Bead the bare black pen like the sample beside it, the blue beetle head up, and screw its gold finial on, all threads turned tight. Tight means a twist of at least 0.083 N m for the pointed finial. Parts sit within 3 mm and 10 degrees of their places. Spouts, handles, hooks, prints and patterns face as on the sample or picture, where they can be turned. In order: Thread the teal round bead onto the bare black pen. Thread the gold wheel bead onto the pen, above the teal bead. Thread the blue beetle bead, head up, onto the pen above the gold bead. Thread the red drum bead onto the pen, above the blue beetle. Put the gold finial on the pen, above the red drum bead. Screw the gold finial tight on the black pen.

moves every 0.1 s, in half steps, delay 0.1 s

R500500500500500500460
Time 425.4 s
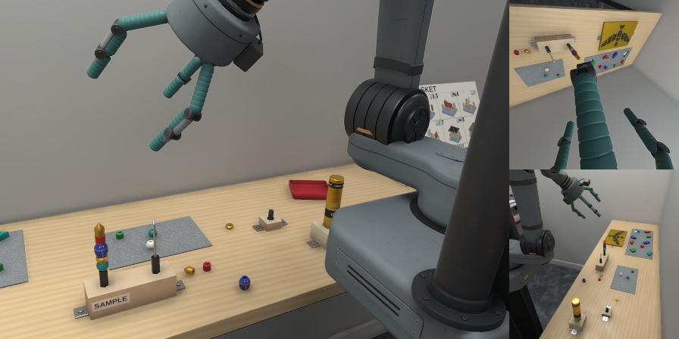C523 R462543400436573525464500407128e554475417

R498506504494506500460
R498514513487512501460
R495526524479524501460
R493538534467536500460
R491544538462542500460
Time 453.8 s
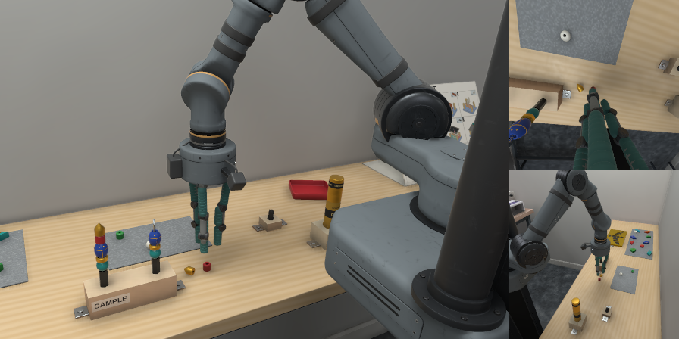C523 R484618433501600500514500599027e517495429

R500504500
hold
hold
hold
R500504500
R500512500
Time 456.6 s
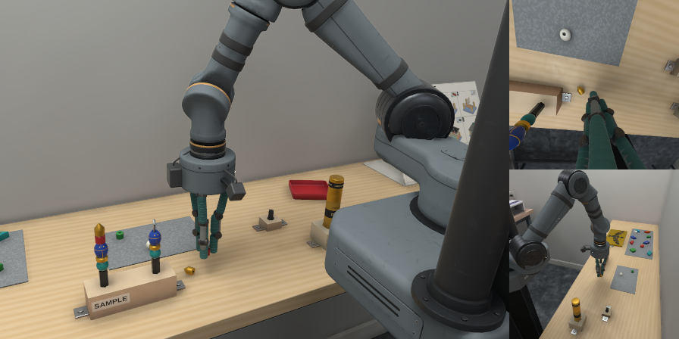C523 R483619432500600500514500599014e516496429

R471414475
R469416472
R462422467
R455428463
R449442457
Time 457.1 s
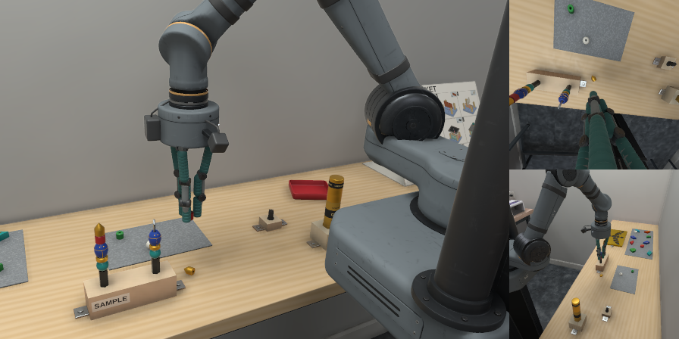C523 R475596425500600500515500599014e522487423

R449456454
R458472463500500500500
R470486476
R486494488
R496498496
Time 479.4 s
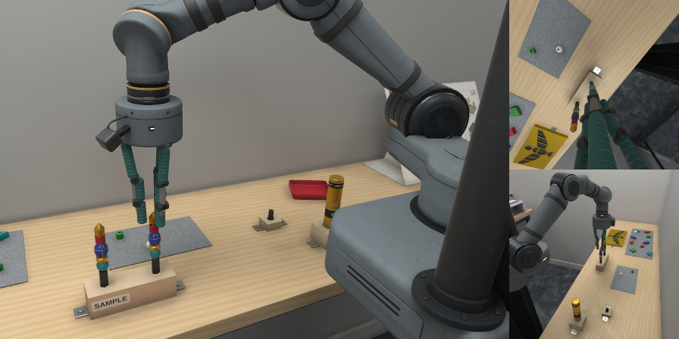C523 R463594415500600500593500536023e518501420

R500500500499392501500
R500500500501392501500e501502499
R500500500501392501500
R500500500500392500500
R500500500500392500500
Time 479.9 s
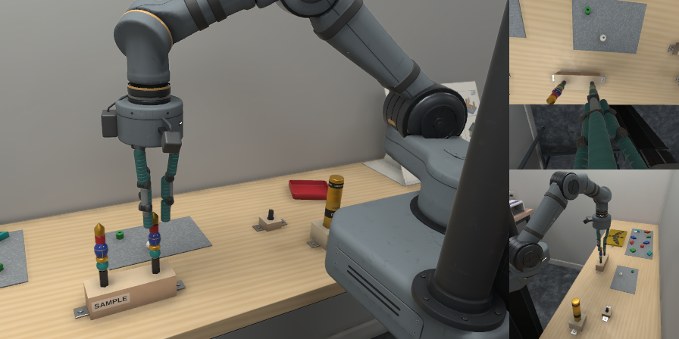C523 R463594415500600500518500598023e518500420

R500502500500392500500
R500500500500392500500
R500498500500392500500
R500500500500392500500
R500502500500392500500
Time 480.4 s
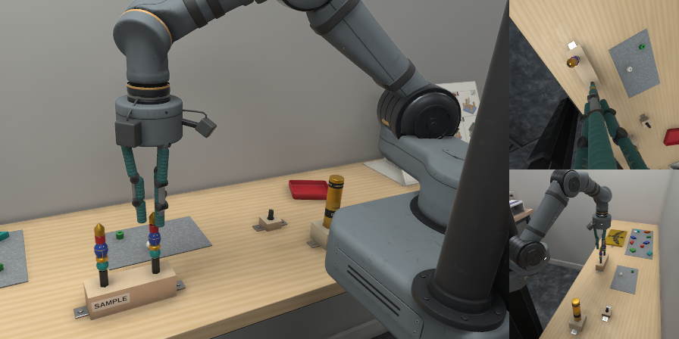C523 R463594415500600500425500566023e517498420

R500500500500392500500
R501500501500392500500
R500500500499392501500
R500500500500398503500e500502500
R500500500501424501500
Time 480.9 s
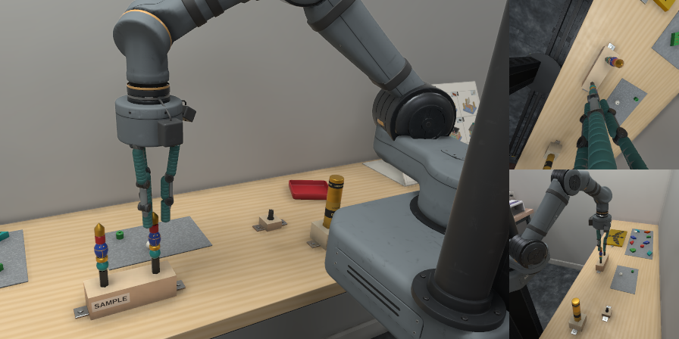C523 R463594415500600500404500471023e516496419

R500500500500454500486
R500500500500476500500
R500500500500488500500
hold
hold
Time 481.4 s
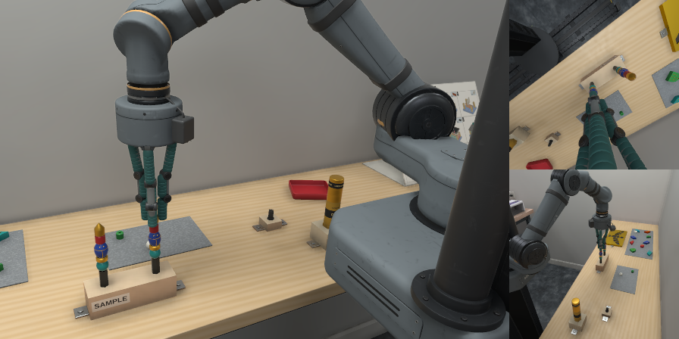C523 R463594415500600500419500441015e517496419

hold
hold
R500500500500522500500
R500500500500548500500
R500500500501574499500
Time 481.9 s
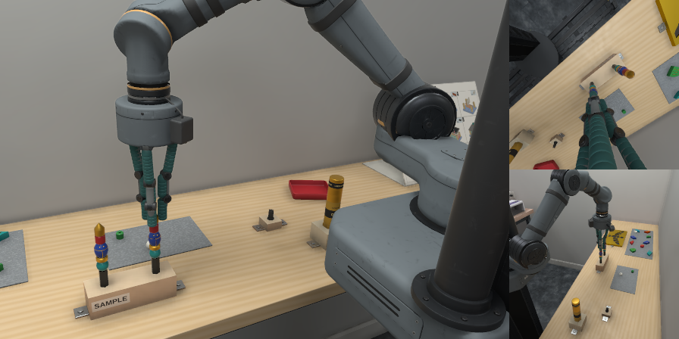C523 R463594415500600500413500451014e517496419

R500500500500594497500
R500500500499604499500
R501500501499608499500e504510504
R501500499499608499500
R501500499500608497500
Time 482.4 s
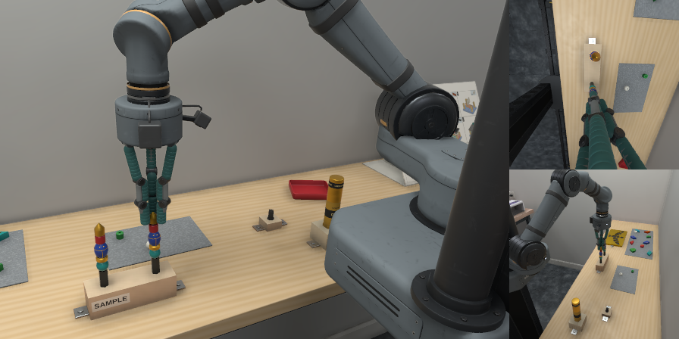C523 R462594415500600500408500539014e517497420

R501500499500608497500
R501500499499608499500
R501500499499608499500
R501500499499608499500
R500500500499608499500e504510504
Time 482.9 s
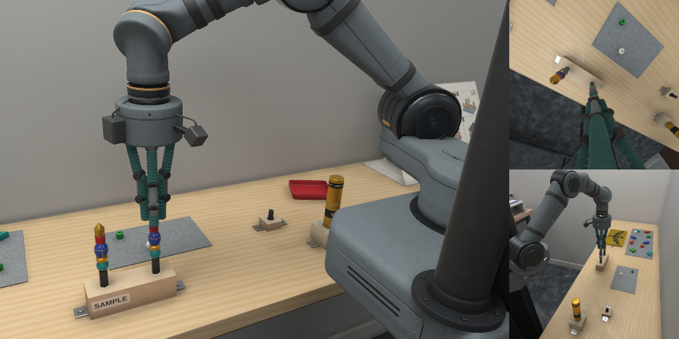C523 R463594415500600500486500599014e517498419

R500500500499608499500
R501500499500608500500
R501500499500608500500
R501500499499608499500
R500500500499608499500
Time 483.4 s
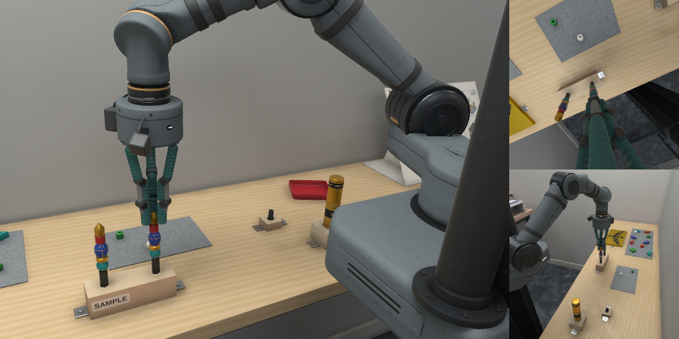C523 R463594415500600501577500564014e518500420

R500500500499608499500
R501500499499608499500e503512503
R501500499500608500500
R501500499500608500500
R500498500499610499500
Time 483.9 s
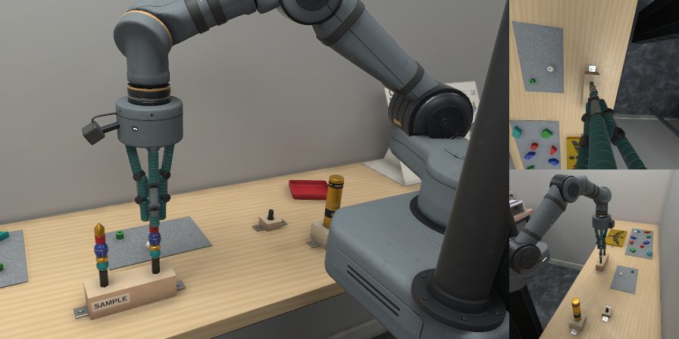C523 R463594415499600501595501467014e519502420

R500498500499608499500
R500500500499608499500
R501500499499606499500e503514500
R501500499499592499500
R501500499500570500500
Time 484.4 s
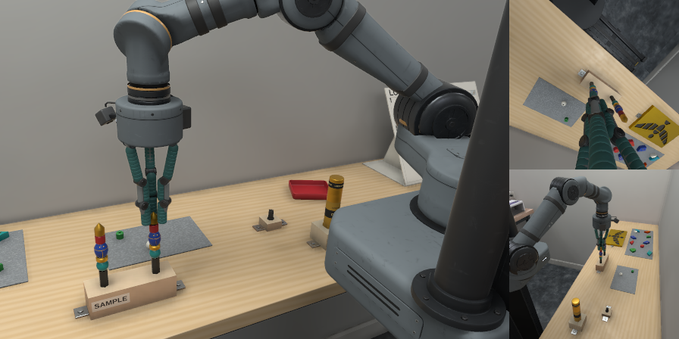C523 R463594415500600500523500403014e519504420

R500500500500540497500
hold
R500500500
R501500499500500500500
hold
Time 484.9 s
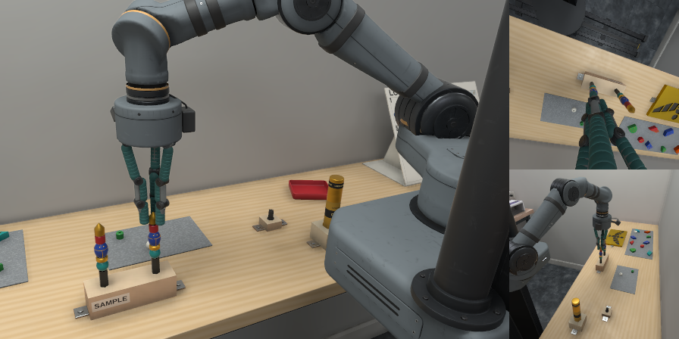C523 R462594415500600500498500400014e519505420

hold
R500500500500500500510
R500500500500500500508
hold
hold
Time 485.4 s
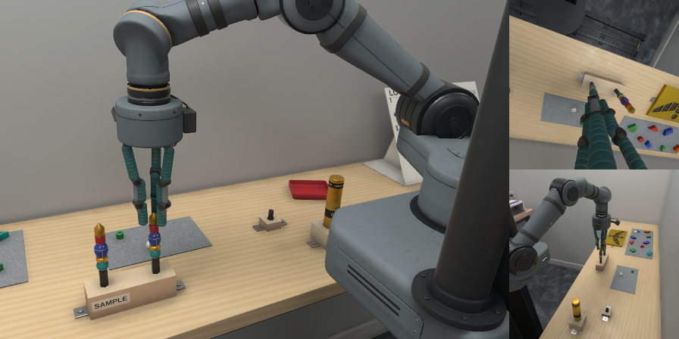C523 R463594415500600501498501400023e520505420

R500500500499492499500
R500500500500454500500
R500500500500414500500
R500500500500396500500
R499500501499392501500
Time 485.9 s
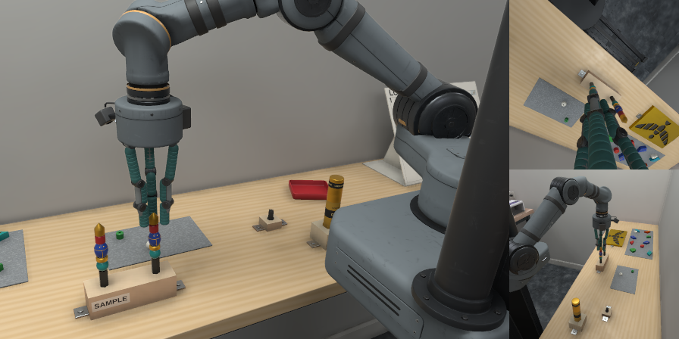C523 R463594415500600500540500409023e519504420

R500500500499392501500
R501498501500392500500
R500500500501390501500
R500500500500392503500e504498502
R501500499500392500500
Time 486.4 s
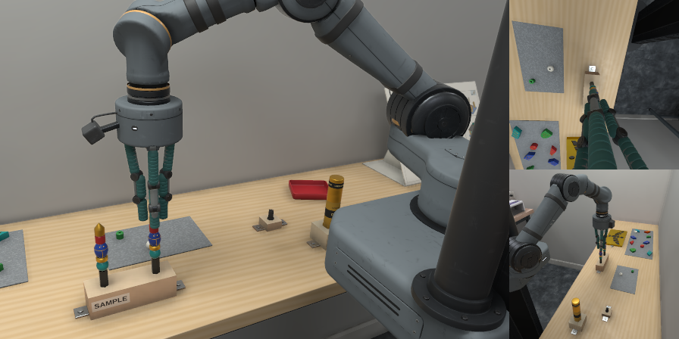C523 R463594415500600500599500488023e518501420

R500500500500392500500
R497500500500392500500
R499500501500392500500
R503500500500392500500
R501500501499392501500
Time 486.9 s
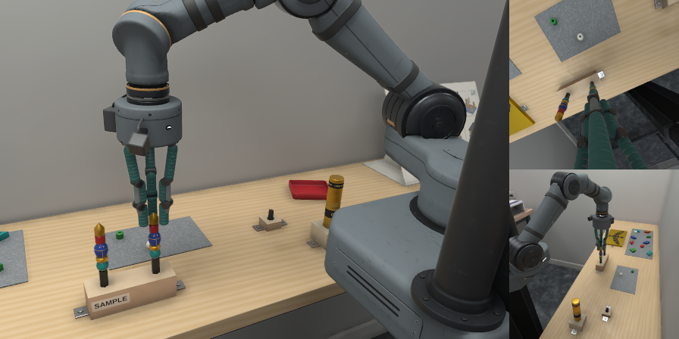C523 R463594415500600500562500578023e518500420

R500500500499392501500
R500500500500392500500
R500500500500392500500
R499500499500392500500e496502498
R500500500501392501500
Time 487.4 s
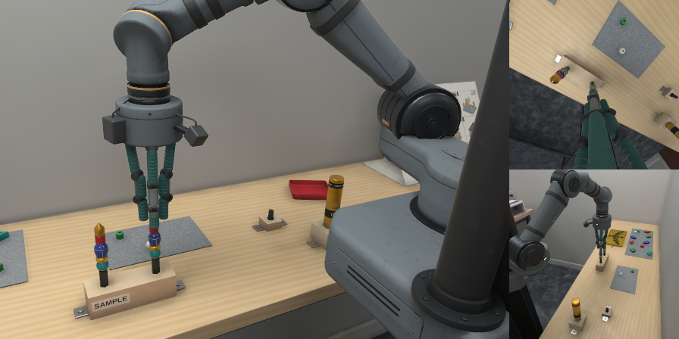C523 R463594415500600500466500594023e517498420

R500500500501392501500
R500500500500392500500
R500500500500392500500
R500500500500392500500
R500500500500392500500
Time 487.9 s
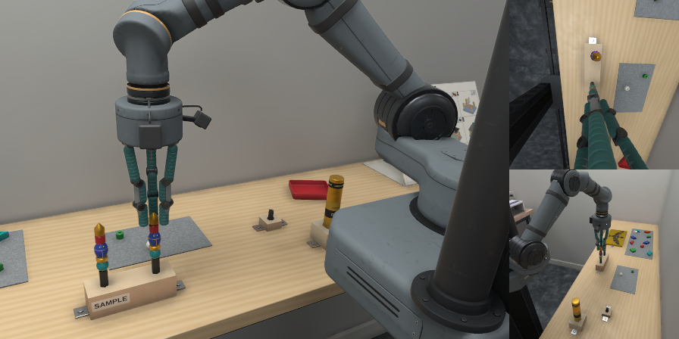C523 R463594415500600500402500519023e517497419

R500500500500398500500
R500500500500410500486
R500500500500442500500
R500500500500474500500
hold
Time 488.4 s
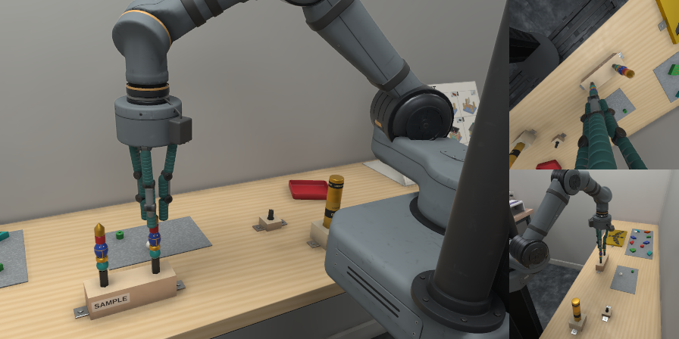C523 R463594415500600500415500447016e516496419

hold
hold
hold
R500500500500522500504
R500500500500548500500e506510503
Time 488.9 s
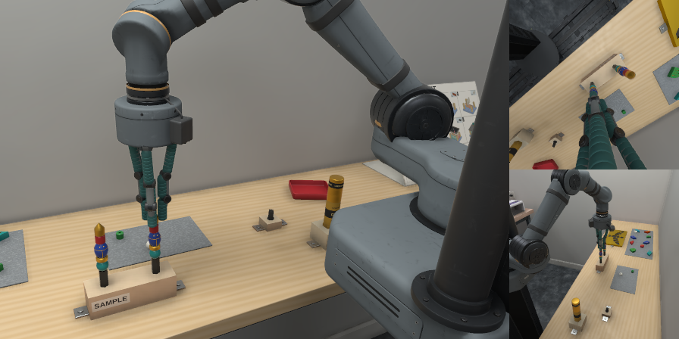C523 R463594415500600500415500447014e516496419

R500500500500574500500
R501500501500594500500
R500500500500604500500
R500500500500608500500
R500500500499608499500
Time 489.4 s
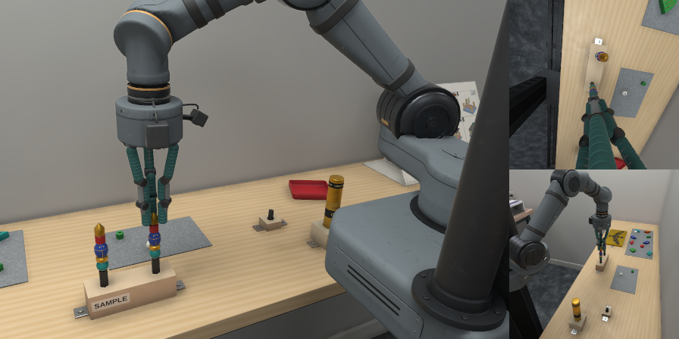C523 R463594415500600500403500525014e517498420

R500500500499608499500
R500500500500608497500
R501500499501608499500
R501500499500608500500
R500500500499608499500e507512505
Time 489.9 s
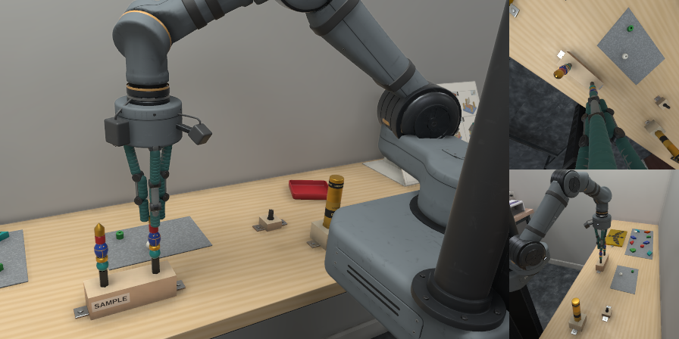C523 R463594415500600501471499596014e517498419

R500500500499608499500
R500500500499608499500
R501500499500608500500
R501500499500610500500
R500500500499608499500
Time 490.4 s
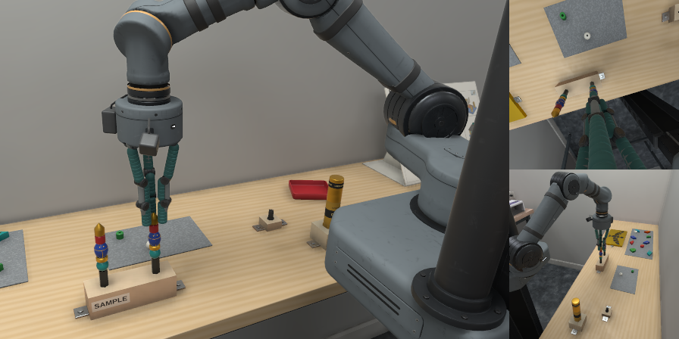C523 R463594415499600500567500575014e518500420

R500500500499608499500
R500500500499608499500
R501500499499608499500
R501500499499608499500
R501500499500608497500
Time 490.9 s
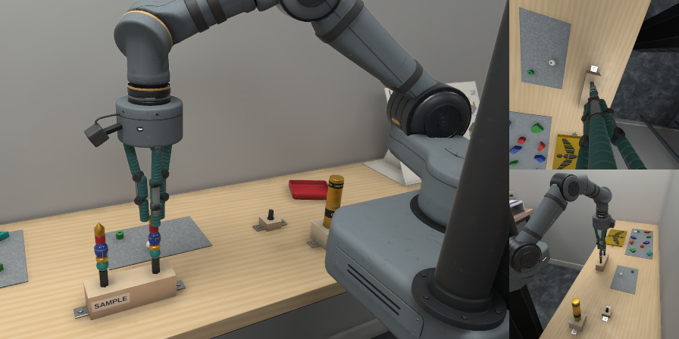C523 R463594415499600500598501482014e518501420

R501500499500608497500
R501500499499608499500
R501500499499608499500
R501500499499606499500
R501500499499592499500e504522499
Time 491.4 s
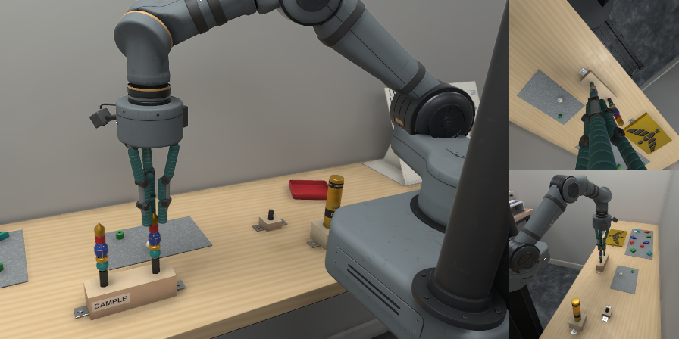C523 R463594415499600500536501407014e519503420

R501500499499572499500
R501500499499540499500
hold
R500500500499502499500
hold
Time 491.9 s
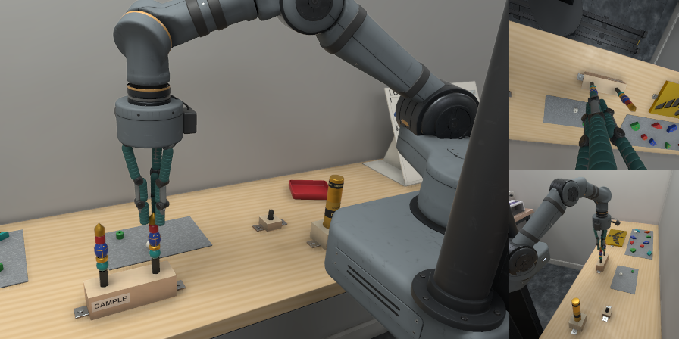C523 R463594415500600501493501400014e520506420

R501500499499500499510
R501500499499500499508
hold
hold
R499500501500492500500
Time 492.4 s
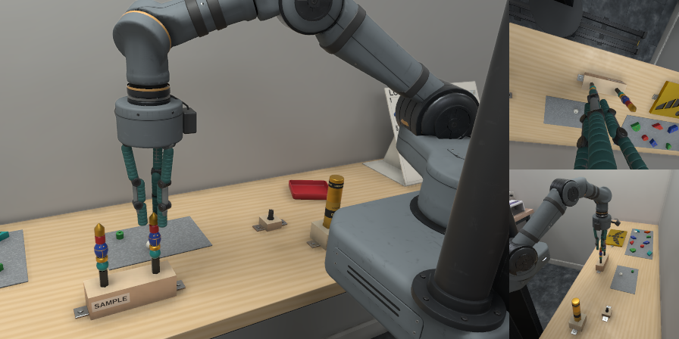C523 R463595415500600500492500400023e519506420

R499500501500454500500
R500500500501414501500
R500500500500396503500
R500500500499392501500
R500498500500390500500
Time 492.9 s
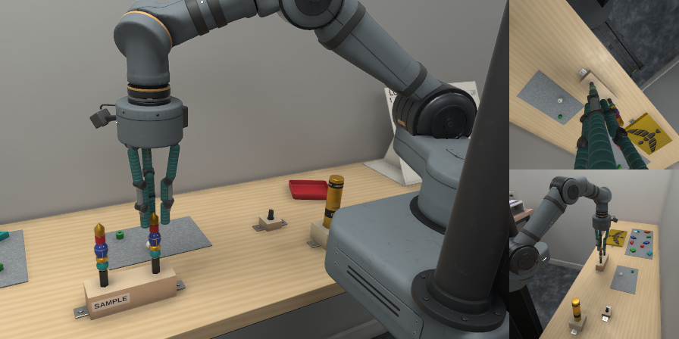C523 R463595415500600500553500415023e519504420

R500500500500392500500
R500500500500392500500
R500500500501392501500
R500500500500392503500e500496500
R500500500499392501500
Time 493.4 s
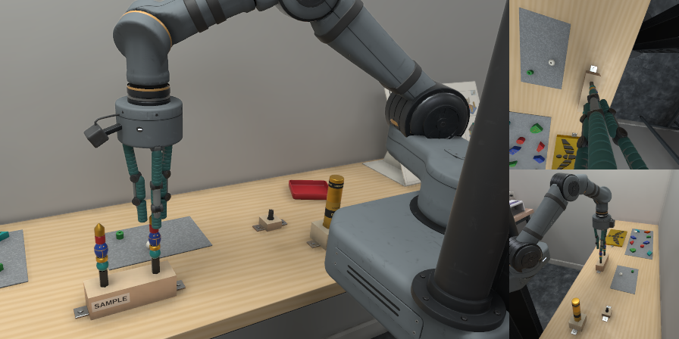C523 R463594415500600500600500502023e518501420

R501500501500392500500
R500500500500392500500
R499500499500392500500
R500500500500392500500
R500500500500392500500e500502500
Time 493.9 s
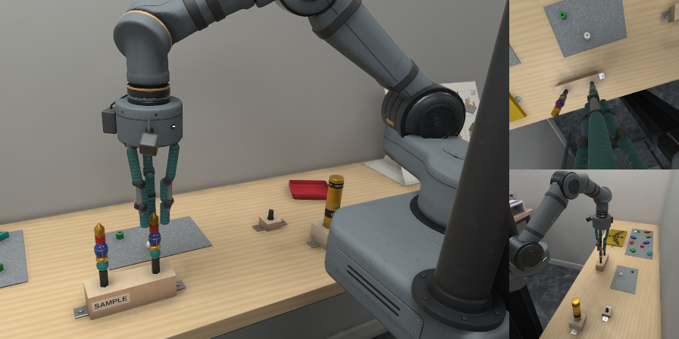C523 R463594415500600500550500587023e518499420

R500500500500392500500
R501500501500392500500
R500500500499392501500
R500500500499392501500
R500500500501392501500
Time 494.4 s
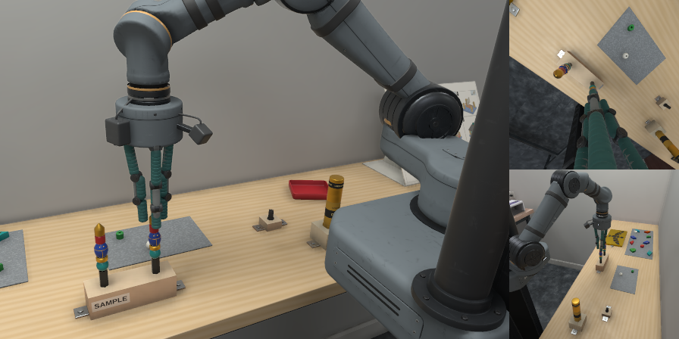C523 R463595415500600499452501588023e517499420

R500500500501392501500
R500500500500392500500
R500500500500392500500
R499500501500392500500
R500500500500398500500
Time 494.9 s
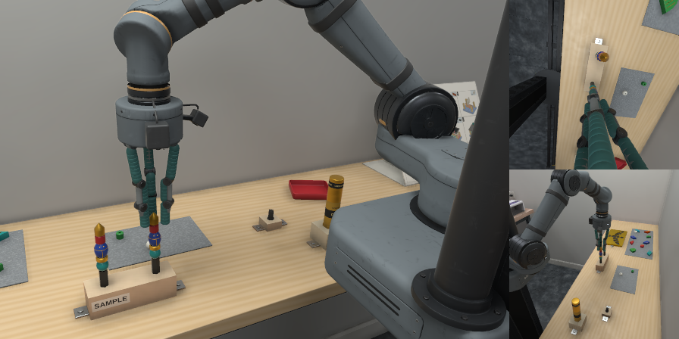C523 R463594415500600500400500505023e517497419

R500500500500408500486e500504500
R500500500500442500500
R500500500500476500500
hold
R500500500501498501500
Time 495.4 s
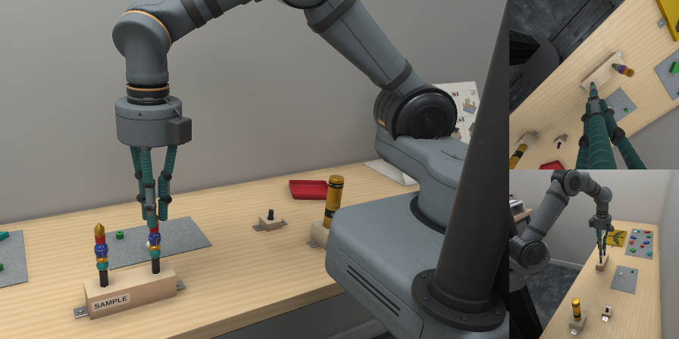C523 R463594415501600500413500450015e516497419

hold
hold
R499500501500500500504
hold
hold
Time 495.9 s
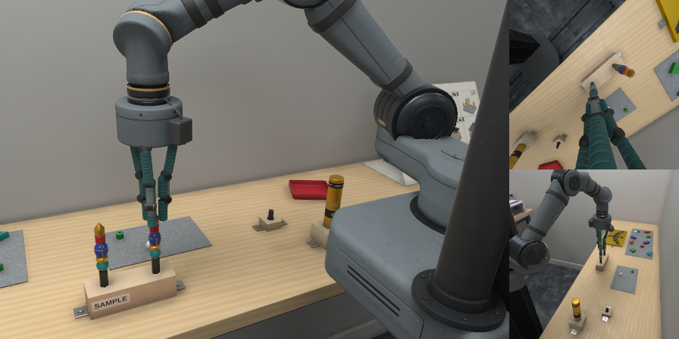C523 R463594415500600500414500450014e516497419

R500500500500524500500
R500500500500548500500
R500500500500574500500
R500500500500594500500
R500500500501604499500
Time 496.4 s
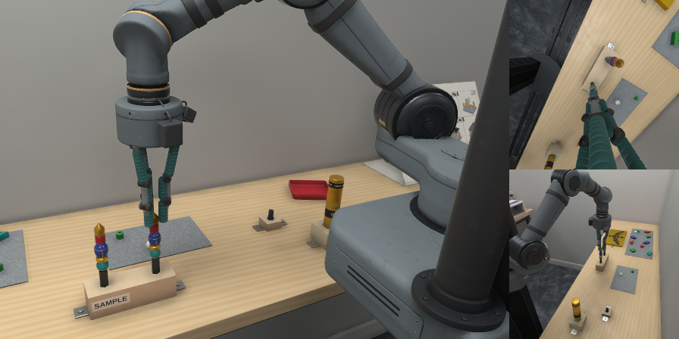C523 R463595415500600500400500490014e516497419

R500500500501608499500
R500500500501608499500
R501500501500608500500e501510501
R501500501500608500500
R501500501499608499500
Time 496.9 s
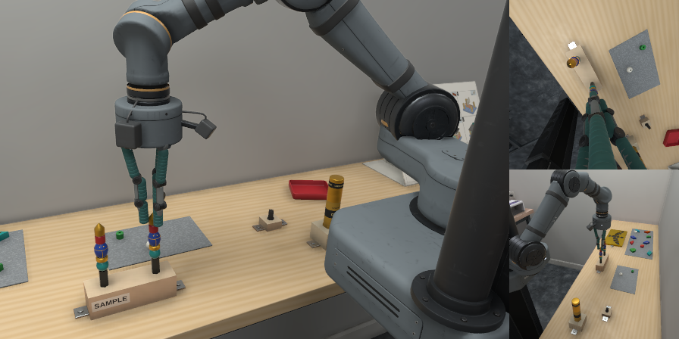C523 R462595415500600500439500580014e517498419

R500500500500608497500
R501500499500610497500
R501500499500610497500
R503500500499608499500e503508503
R501500499499608499500
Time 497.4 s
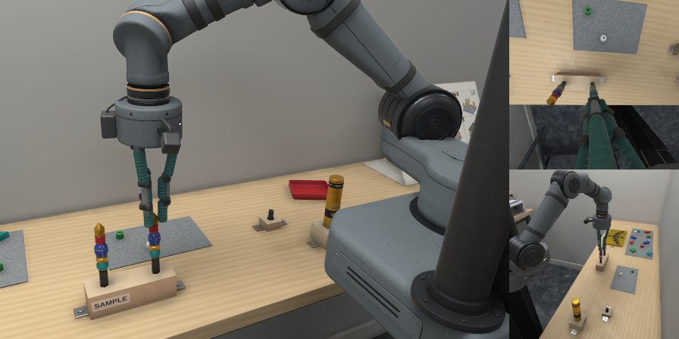C523 R462595415500600500537500593014e517499420

R501500499499608499500
R501500499499608499500
R501500499499608499500e503512503
R501500499499608499500
R501500499499608499500
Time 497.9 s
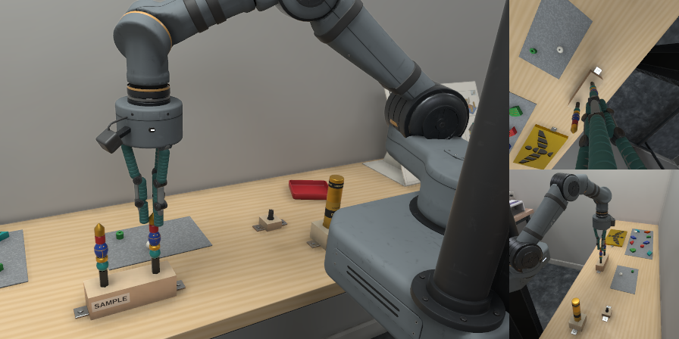C523 R463595415500600501599500517014e518501420

R500500497499608499500
R500500497499608499500
R501500499499608499500
R501500499497608500500
R501500499497608500500e504514502
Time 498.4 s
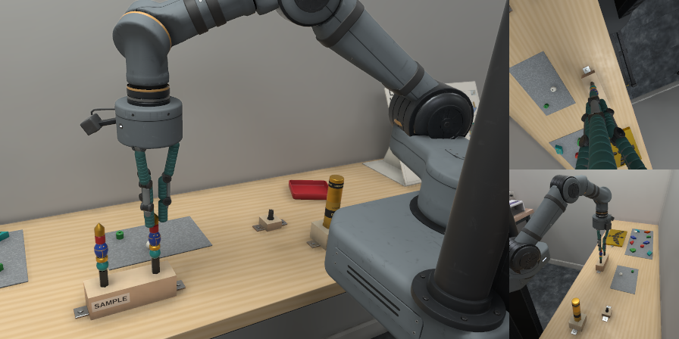C523 R463595415500600501566501425014e519503420

R500500497499606499500
R499500499499592499500
R499500499499570499500
R500500500500540500500
hold
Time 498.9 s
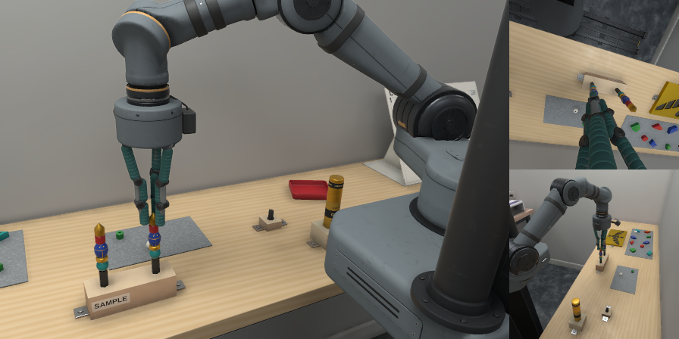C523 R463595415500600501490501401014e519505420

hold
hold
R500500500499500501510
R500500500500500500508
hold
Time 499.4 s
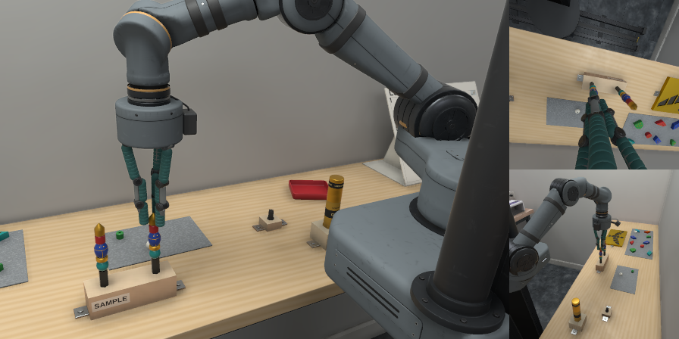C523 R463595415500600500487500401019e519505420

hold
R500500500500476500500
R500498500499432501500
R500498500499402501500
R500500500500392500500
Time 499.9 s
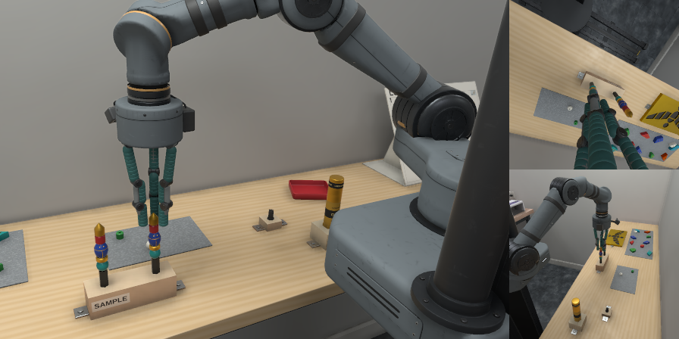C523 R463594415500600500520500402023e519505420

R500502500500392500500
R500500500500392500500
R500500500500392500500
R500500500499392501500
R500500500499392501500e503498503
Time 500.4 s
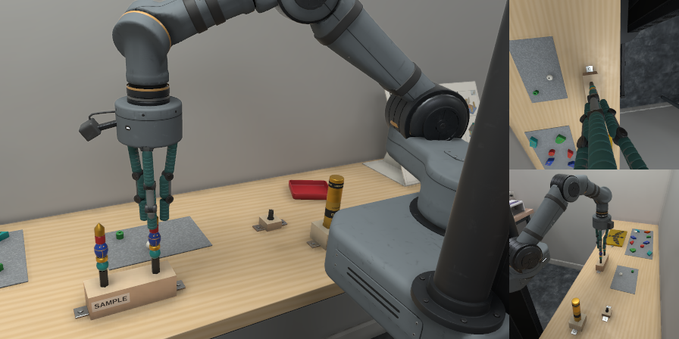C523 R463595415500600500594500467023e518502420

R499500501500392503500
R500500500501392501500
R500500500500392500500
R500500500500392500500
R500500500500392500500
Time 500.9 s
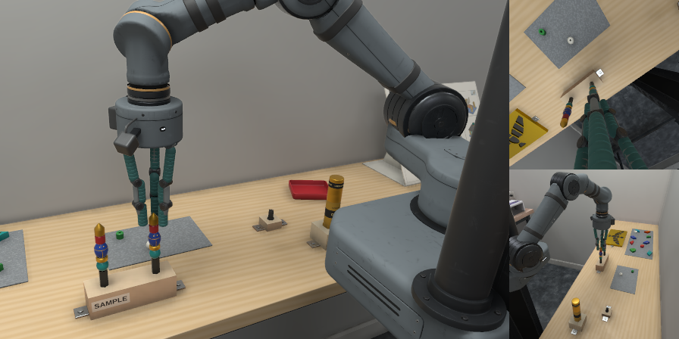C523 R463595415500600500577500563023e518500420

R500500500500392500500
R500500500499392501500
R500500500500392500500
R500500500500392500500e503502500
R500500500500392500500
